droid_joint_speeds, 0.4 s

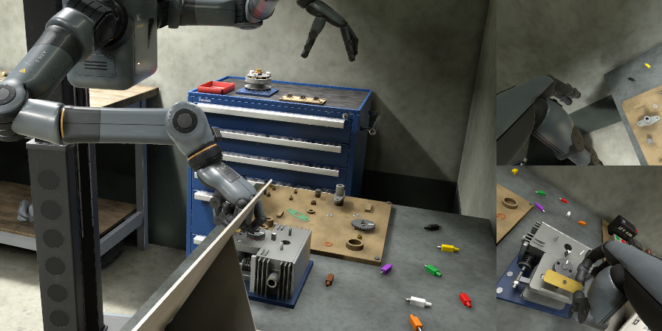R joints -26 54 12 118 35 -60 40, 438 -515 88, 0 3 -100, 90 -43 -1, 6, tips 17 30 108, 25 59 109, 6 45 64, -14 43 56. L joints 80 39 -57 104 55 -95 74, 606 -12 363, 0 0 -100, -100 0 0, 96, tips 17 13 122, 29 -106 123, 6 -107 125, -18 -107 121. Torso joints 745. Base. Camera 523 -1417 522, -7 95 -32, 99 9 4

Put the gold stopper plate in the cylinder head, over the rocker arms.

[0.02, 0.00, -0.08, -0.03, -0.09, 0.02, 0.00, 1.00, 0.000, 0.000, 0.000, 0.000, 0.000, 0.000, 0.000, 0.000, 0.000, 0.000, 0.000, 0.000, 0.00, 0.00, 0.00, 0.00, 0.00, 0.00, 0.00, 0.00, 0.000, 0.000, 0.000, 0.000, 0.000, 0.000, 0.000, 0.000, 0.000, 0.000, 0.000, 0.000, 0.000, 0.000, 0.000, 0.000]
